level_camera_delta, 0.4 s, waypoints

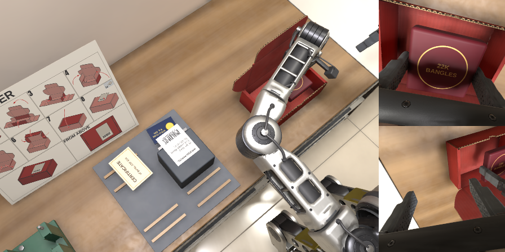R 500 858 614, -42 91 -2, -67 -33 -66, 79. L 300 950 540, -1 100 0, -78 -1 -63, 89. Camera 1059, 1 92 39, 100 -1 0

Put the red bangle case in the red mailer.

R499500499 L497529500501500500490
